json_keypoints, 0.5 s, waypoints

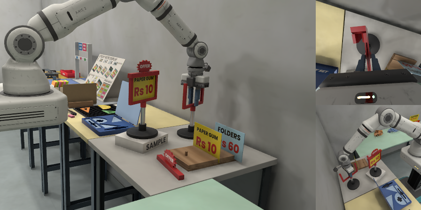R 702 -99 145, 0 0 -100, 35 -94 0, 18. Base. Camera -110 -1063 423, 53 82 -23, 84 -54 4
{"arm": {"points": [701.3, -98.4, 265.4, 695.1, -81.0, 145.3, 708.3, -116.1, 145.4]}, "base": [0.0, 0.0, 0.000]}

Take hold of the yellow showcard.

{"arm": {"points": [702.2, -98.7, 275.4, 695.6, -81.5, 155.4, 708.6, -116.2, 155.4]}, "base": [-0.2, 0.0, 0.000]}
